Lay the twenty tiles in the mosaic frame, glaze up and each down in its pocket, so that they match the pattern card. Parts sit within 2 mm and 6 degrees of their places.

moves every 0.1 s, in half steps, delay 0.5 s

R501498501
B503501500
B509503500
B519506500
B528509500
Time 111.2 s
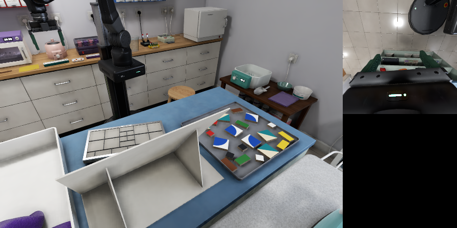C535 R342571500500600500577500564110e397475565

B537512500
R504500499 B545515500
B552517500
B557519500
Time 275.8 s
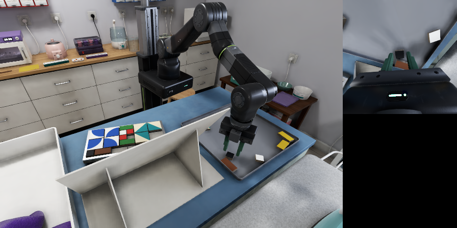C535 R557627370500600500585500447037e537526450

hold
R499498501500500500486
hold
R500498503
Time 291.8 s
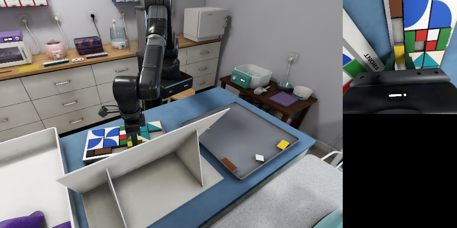C535 R467624377500600500476500597026e489513450

hold
hold
R500498503
hold
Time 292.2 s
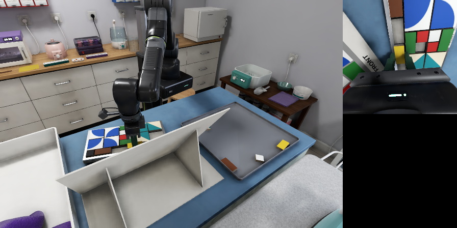C535 R467626377500600500476500597026e489514449

hold
R503498503
hold
hold
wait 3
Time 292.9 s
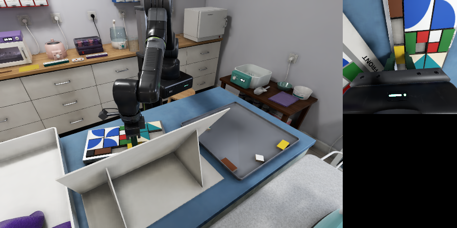C535 R467627377500600500476500597026e489514449

hold
R500498503500500500510
R500498503500500500505
hold
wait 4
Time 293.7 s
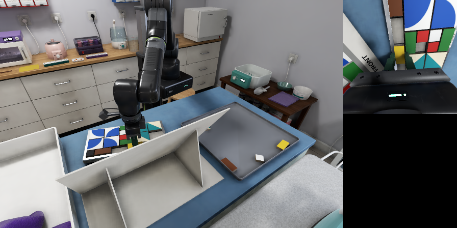C535 R467627377500600500476500597028e489514449

hold
R500492503
R501486504
R512476513497502500500
R528474523500506500500
R551480542500508500500
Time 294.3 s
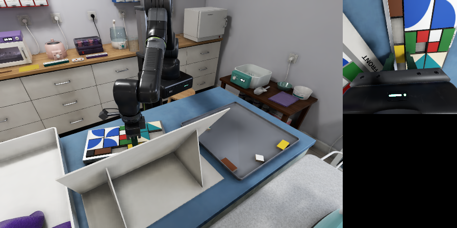C535 R467627377500600500476500597031e489514449

R572492555500510500500
R585496563500512500500
R592496561500512500500
R595498556500512500500
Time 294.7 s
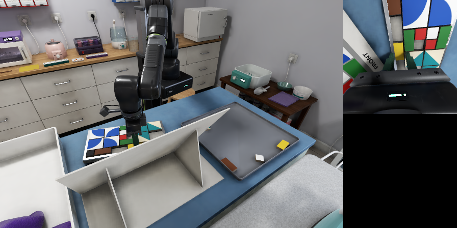C535 R469624378500600500478500597031e490512451

R599498552500512500500
R602498543500512500500
R605498535501512499500
R607500525501512499500
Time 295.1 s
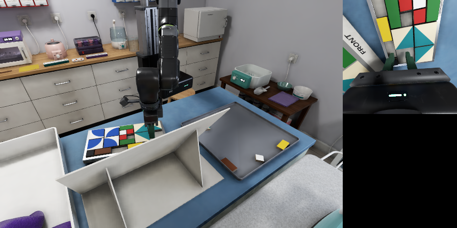C535 R484622389500600500485500599031e497504458

R609498515500512500500
R610498502500510500500
R609498492500510497500
R605500479500512497500
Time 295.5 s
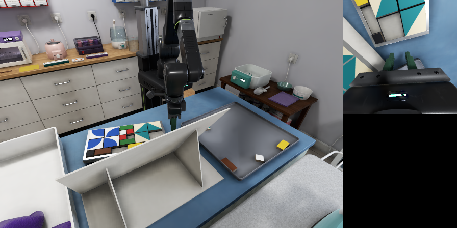C535 R506622399499600499494501600031e509498465

R604498470500512500500
R601498458500512500500
R597498451499512499500
R590498444499512499500
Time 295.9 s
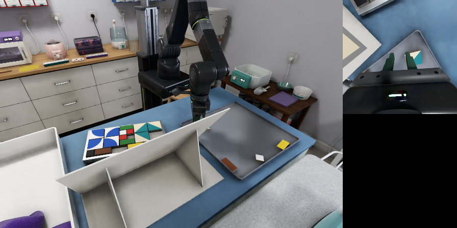C535 R532622400500600500504500600031e523500467

R588500438499512499500
R583502431499512499500
R579506427500512500500
R571514429500512500500
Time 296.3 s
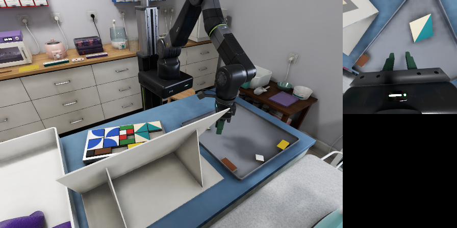C535 R552622393499600500512500599031e532506465

R558520436499510499500
R538516455499506499500
R519510476499504499500
R507502493
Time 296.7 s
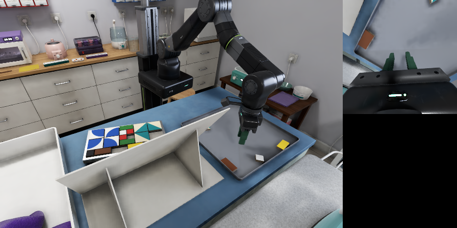C535 R570622379500600500521500598031e542519458

hold
hold
R500506500
R500512500
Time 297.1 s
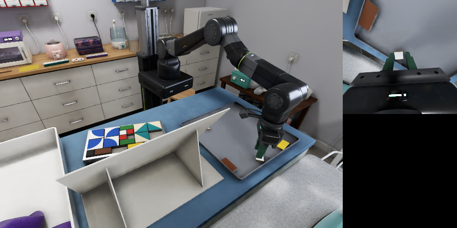C535 R581626367499600500527500596031e549539450

R500516500
R500512503
R500510503
R500506503
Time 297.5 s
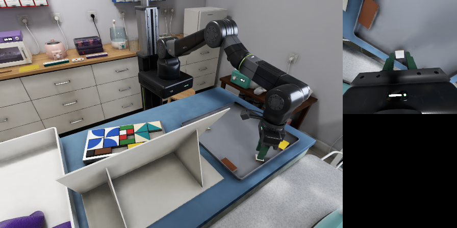C535 R582627366500600500528500596031e550541449

R499504501
hold
R499498501500500500492
hold
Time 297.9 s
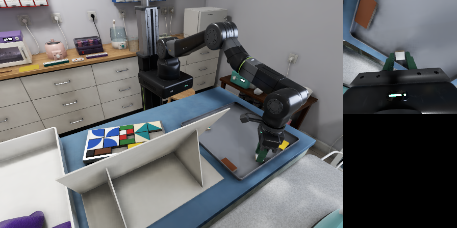C535 R582630366500600500528500596031e550542449

R500498503
hold
hold
hold
hold
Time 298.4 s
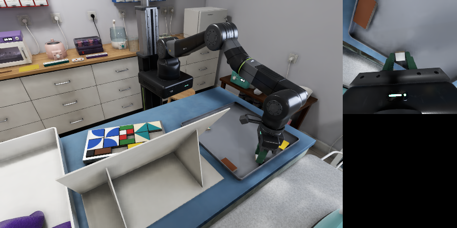C535 R582631366500600500528500596031e550543448

R499498501500500500496
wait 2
R500498503
R500496503500500500490
R500488503
R499476504
R494458508499502499500
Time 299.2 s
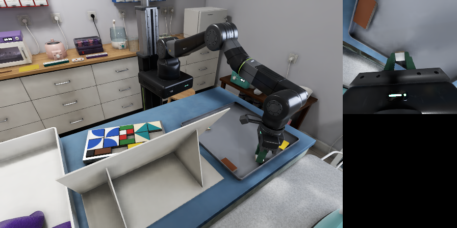C535 R582631366500600500528500596026e550543448

R487446518500506500500
R468456536500512500500
R449478557500518500500
R434490569500522500500
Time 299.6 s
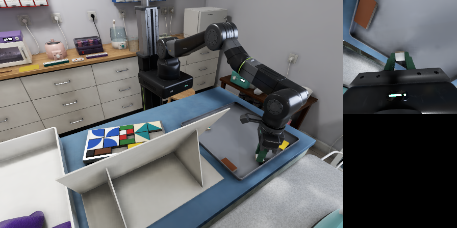C535 R582629366500600500528500596026e550543449

R425494575500522500500
R419498572501522501500
R417498569501522501500
R414498563501524501500
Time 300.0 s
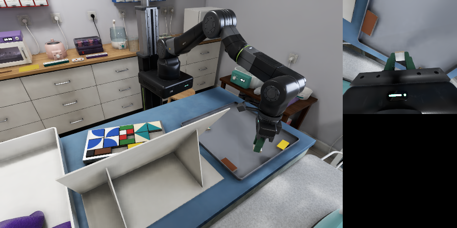C535 R575621373500600500536500593026e545527454

R410498559500524500500
R407498553500522500500
R404498548501522501500
R402498539501522501500
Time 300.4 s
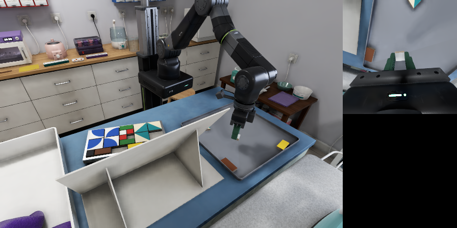C535 R561620386500600500549500587026e539514461

R399498533500524500500
R396498525500524500500
R395498518501522501500
R394498511501522501500
